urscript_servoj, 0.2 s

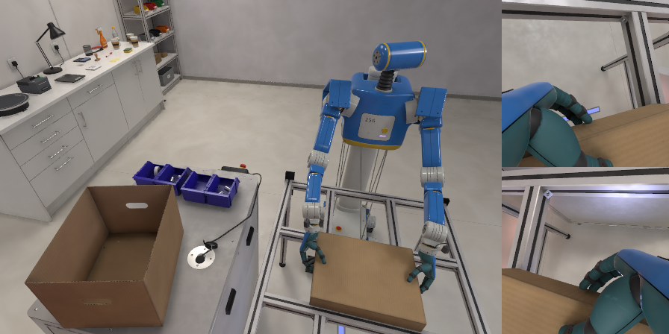R joints 44 12 2 47 21 -54 118, 794 -192 835, 67 64 -39, 7 -58 -81, 58, tips 17 11 124, 21 79 125, 4 87 125. L joints 42 13 -8 50 23 -53 129, 789 174 834, 69 -61 -39, -5 -58 81, 57, tips 17 -9 125, 21 -77 125, 5 -86 125. Torso joints 647. Base. Camera 1560 -238 1900, -76 -23 -61, -27 96 -2
servoj([0.7601, 0.2012, 0.0302, 0.8166, 0.3740, -0.9430, 2.0567]) # right
rq_move(102) # right
set_thumb([0.017, 0.011, 0.124]) # right
set_index([0.021, 0.079, 0.125]) # right
set_middle([0.004, 0.087, 0.125]) # right
servoj([0.7379, 0.2327, -0.1357, 0.8753, 0.3933, -0.9314, 2.2446]) # left
rq_move(103) # left
set_thumb([0.017, -0.009, 0.125]) # left
set_index([0.021, -0.077, 0.125]) # left
set_middle([0.005, -0.086, 0.125]) # left
set_torso([0.647])
set_base([0.000, 0.000, 0.0000])

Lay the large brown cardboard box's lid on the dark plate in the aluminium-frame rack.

servoj([0.7721, 0.1991, 0.0298, 0.7843, 0.3775, -0.9338, 2.0507]) # right
rq_move(139) # right
set_thumb([0.016, 0.011, 0.124]) # right
set_middle([0.005, 0.087, 0.125]) # right
servoj([0.7498, 0.2277, -0.1386, 0.8456, 0.3923, -0.9264, 2.2425]) # left
rq_move(140) # left
set_thumb([0.017, -0.010, 0.124]) # left
set_middle([0.005, -0.085, 0.125]) # left
set_base([0.000, 0.000, -0.0002])
